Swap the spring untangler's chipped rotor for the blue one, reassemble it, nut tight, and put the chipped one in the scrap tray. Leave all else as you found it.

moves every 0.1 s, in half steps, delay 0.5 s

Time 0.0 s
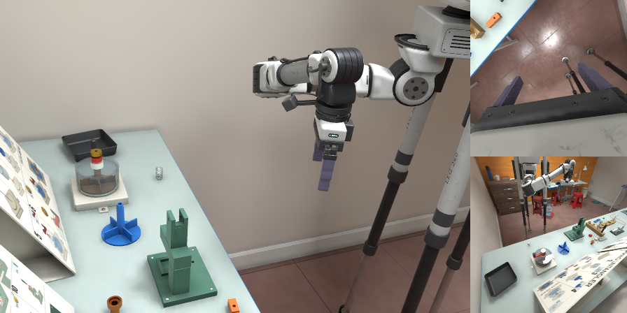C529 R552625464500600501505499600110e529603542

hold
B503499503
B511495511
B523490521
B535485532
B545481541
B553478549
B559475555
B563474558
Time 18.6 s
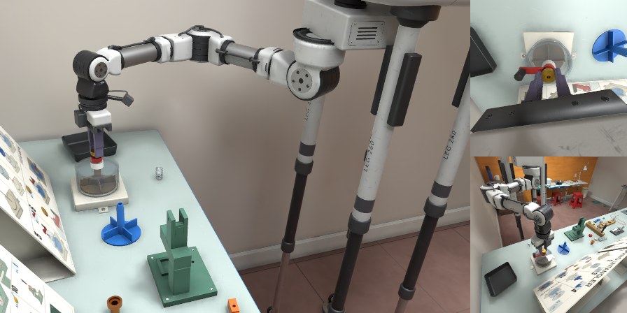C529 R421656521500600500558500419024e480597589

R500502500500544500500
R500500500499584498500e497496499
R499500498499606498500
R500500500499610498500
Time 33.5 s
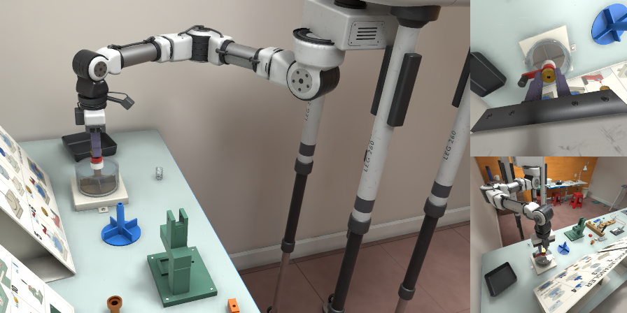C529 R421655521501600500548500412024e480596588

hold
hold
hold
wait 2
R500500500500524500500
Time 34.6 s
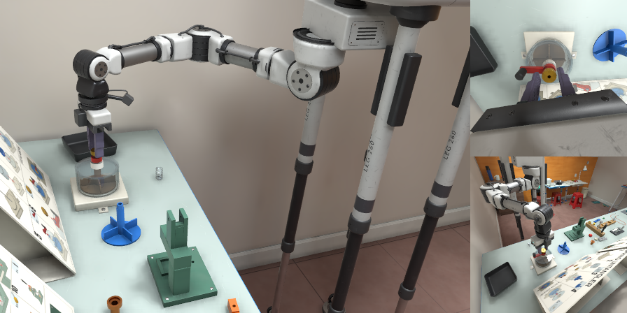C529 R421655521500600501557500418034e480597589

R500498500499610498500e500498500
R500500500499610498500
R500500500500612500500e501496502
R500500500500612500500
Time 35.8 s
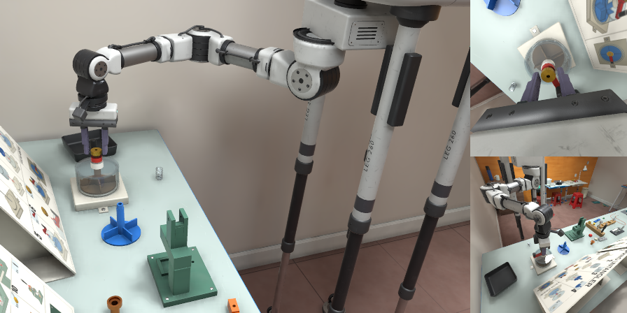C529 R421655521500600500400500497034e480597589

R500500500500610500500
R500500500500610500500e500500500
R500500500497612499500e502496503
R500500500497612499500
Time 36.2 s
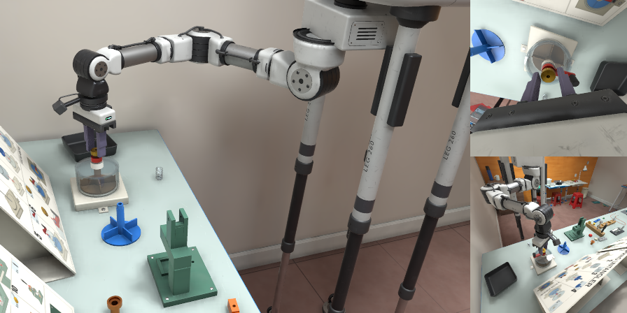C529 R420655521500600500434500575034e480597588

R498500501499610498500
R500500500499610498500e500502500
R500500500500586500500
R500500500500546500500
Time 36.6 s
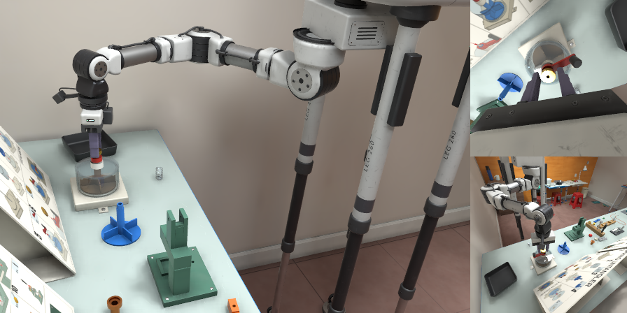C529 R421655521500600501507499600034e480597588

hold
hold
hold
R500500500500498500466
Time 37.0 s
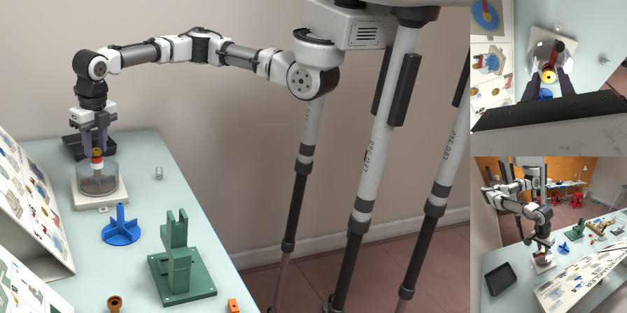C529 R420655521500600500575500566034e480598589

hold
R500500500500500500500
hold
hold
hold
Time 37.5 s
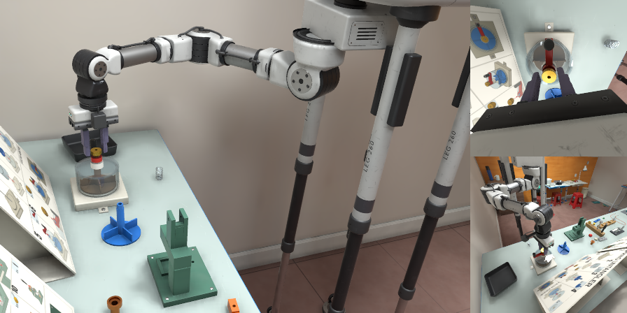C529 R420655521500600500582500557034e480598588

R500500500500476500500
R500500500501436502500e501496502
R500500500501404502500
R500500500501392502500e501494502
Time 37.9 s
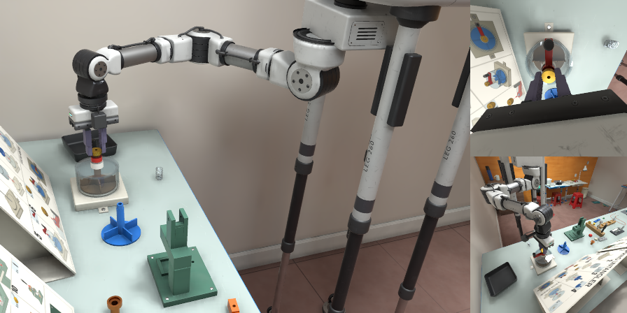C529 R420655521500600500582500558024e480598588

R500500500501390502500
R500500500501390502500
R501500502501390502500e502496503
R501500502501390502500
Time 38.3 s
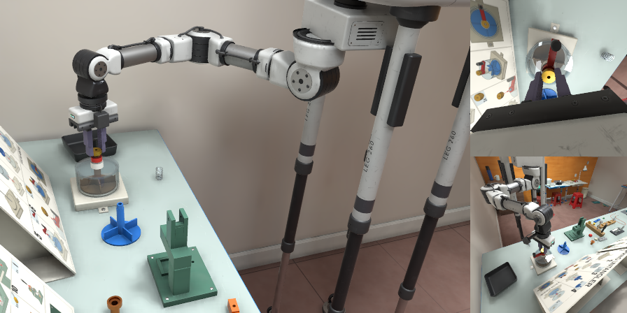C529 R420655521500600500562500579024e480598588

R501500502501390502500
R501500502501390502500e498496501
R501500502501390502500
R499500503501390502500
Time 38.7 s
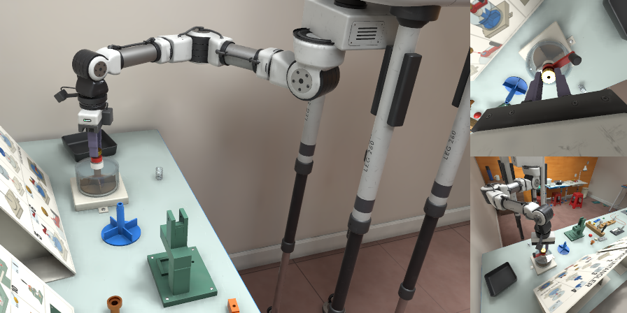C529 R420655521500600500479500598024e480597588

R500500504502390503500e502498503
R500500504502390503500
R499500503502390503500e502492503
R499500503502390503500
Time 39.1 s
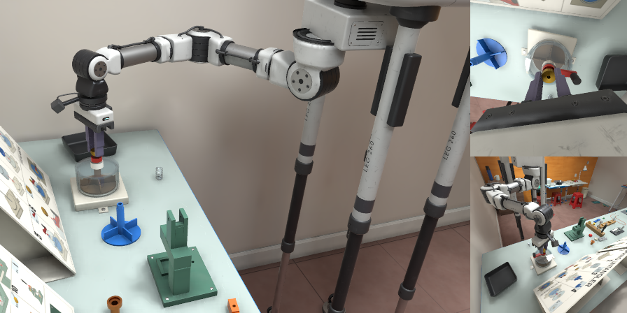C529 R420655521500600499422501562024e480597588

R498500504502390503500
R498500504502390503500e502498503
R498500504502390503500
R498500504502390503500e502494503
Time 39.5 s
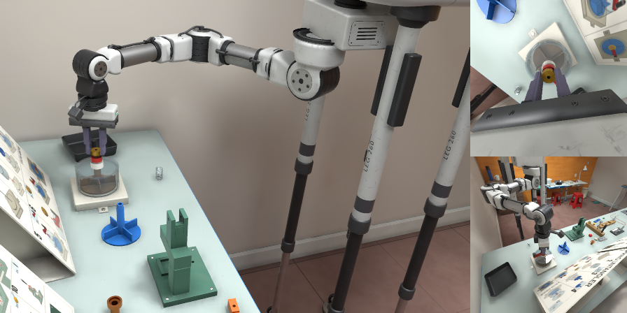C529 R421655521501600499402501479024e480597588

R497500502501390502500
R497500502501390502500e501496502
R497500502499390503500
R497500502499390503500e500496504
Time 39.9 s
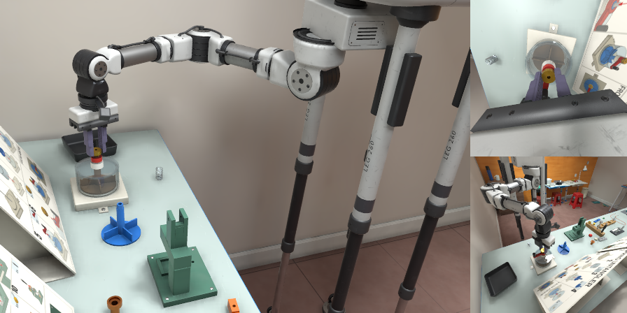C529 R421655521501600500445500416024e480597588

R498500501501414502500
R498496501501456502500
hold
hold
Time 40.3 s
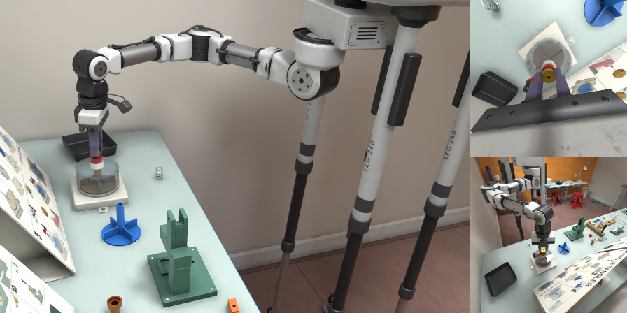C529 R421655521501600500520500402024e480597589

hold
R497486499500500500500
R499474503500502500500
R501462516499514503500
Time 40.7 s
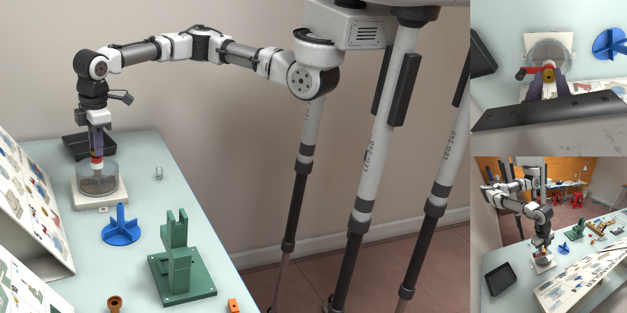C529 R421654521500600500556500417024e480596589

R505458537500532500500
R508466568500554500500e535476544
R512480592499574498500e545486555
R513496606499590498500e553498561
R513508608499600498500e557500559
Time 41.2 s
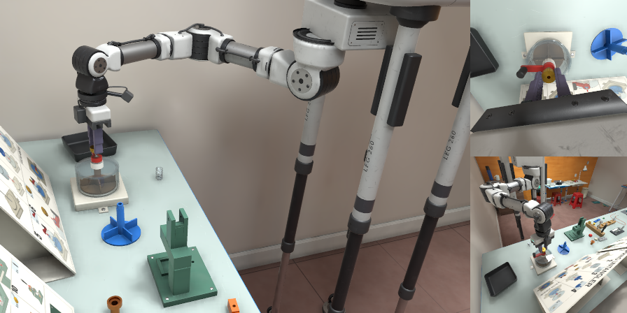C529 R421651522500600500555500417024e481594590

R512520604500604500500e554502551
R512522599500606500500e554504546
R511528595500608500500e549510540
R509532592499608498500e546514535
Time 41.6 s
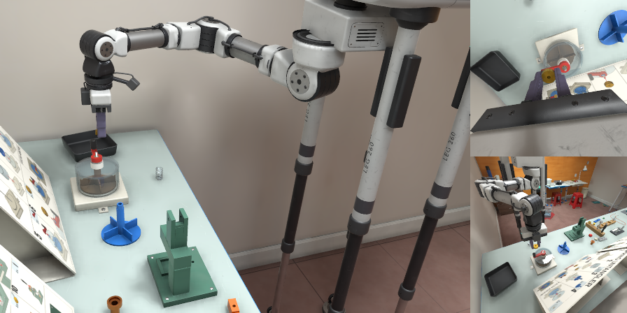C529 R423645537500600500516500401024e490592600

R510540589499606498500e544522531
R510544586500606500500e542522528
R512554585500608500500e542526525
R511564583500606500500e534534519
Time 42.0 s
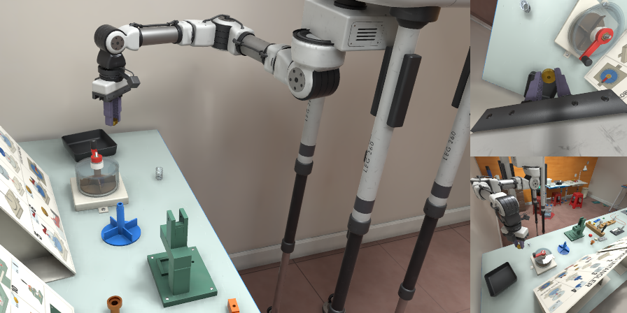C529 R425649558500600500444500417024e501593610

R508576576500600500500e528540513
R508586564500590500500e525542510
R505588544500574500500
R503582527500556500500
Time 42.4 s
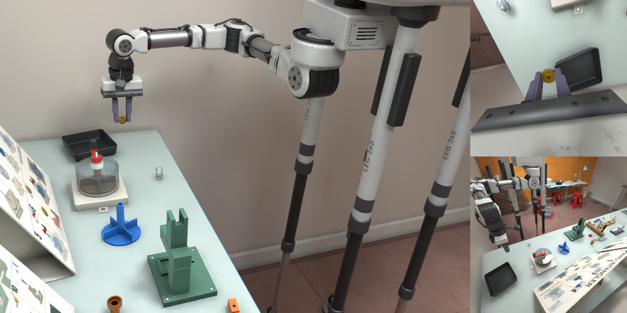C529 R427656574500600500405500469024e508596614

R500564512500532500500
R500542504
R500520500
hold
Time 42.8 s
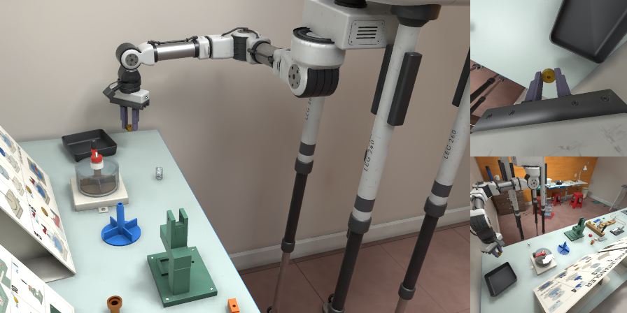C529 R430674590500600500411500545024e515607618

hold
R500500500
hold
hold
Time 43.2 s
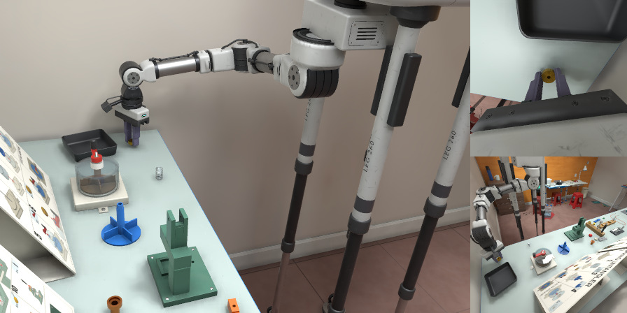C529 R430685592500600500422500562024e515612617

hold
R500500500500500500522
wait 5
R500496500
R500482500
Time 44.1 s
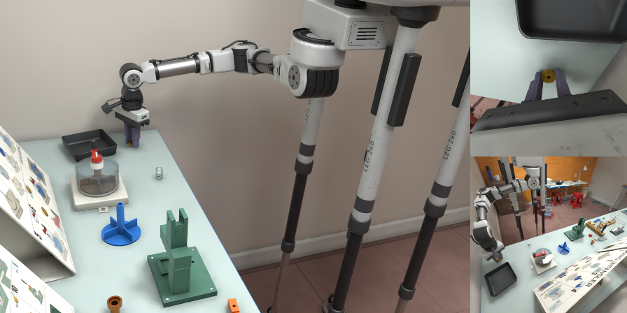C529 R430686592500600500421500562024e515612617

R501460497500506500500
R500430486500520500500
R497410469500536500500e488458500
R494404449500550500500e481454496
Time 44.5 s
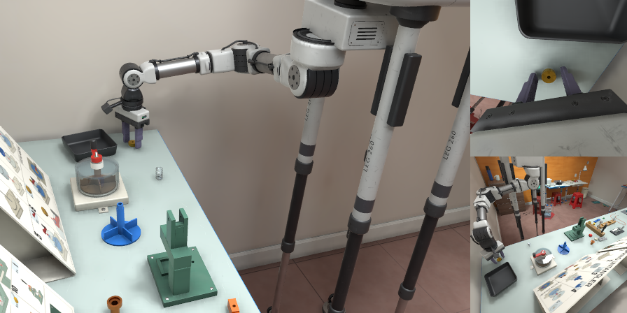C529 R430686592500600500421500562046e515612617

R492412429497560499500e472458490
R491424413497566499500
R488434403499572498500
R486446397499576498500
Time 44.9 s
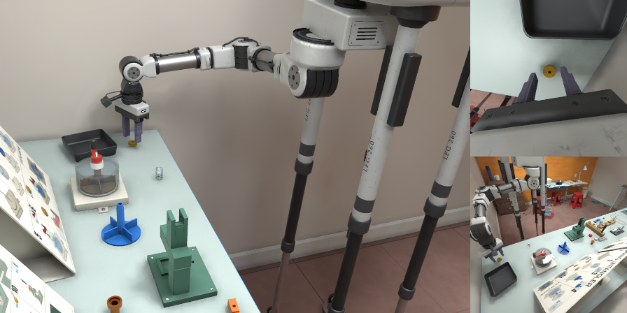C529 R430675591500600500427500569046e515607618

R487454394499580498500e444476465
R488462389497580499500e442480459
R487470387498578501500e440480451
R486478385498576501500
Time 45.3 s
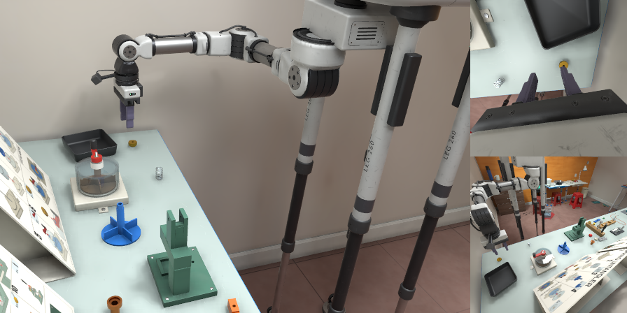C529 R428658576500600500463500593046e508600614

R486488385499572498500
R486498385499566498500
R488514396500554500500e449502440
R491532420498542501500e461508451
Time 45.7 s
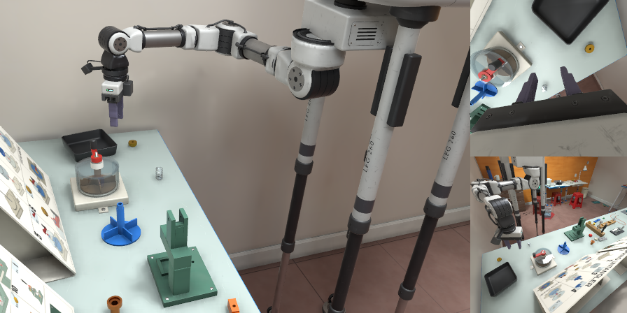C529 R425649554500600500518500598046e496595606

R494544449498528501500
R496550476
R498548494
R498536501
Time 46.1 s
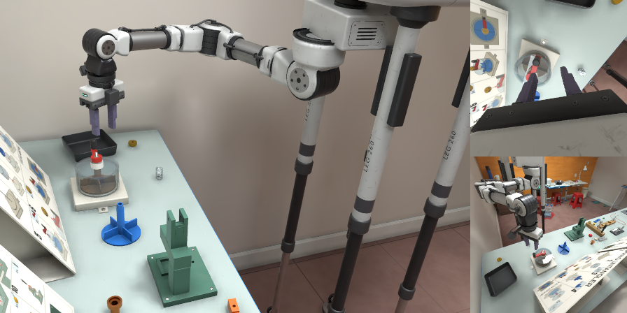C529 R422646533500600500558499581046e486595596

R501522502500500500500
R500510500
hold
hold
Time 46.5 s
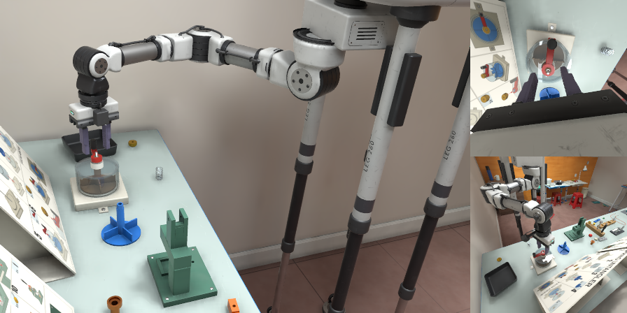C529 R421656521500600500574500567046e480599589

R500500500500500500460
R500500500500500500460
R500500500500500500460
R500500500500500500460
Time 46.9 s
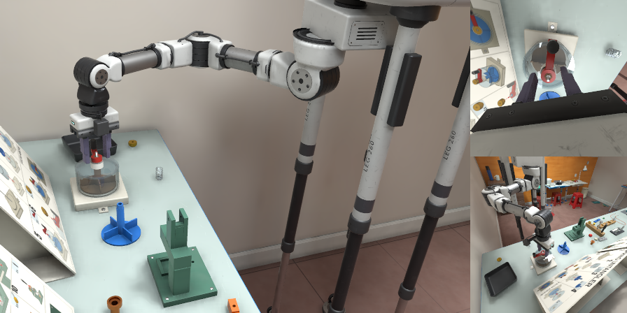C529 R421660521500600500574500567046e480601588

R500500500500500500471
hold
R500498500
R500490500
R500480500
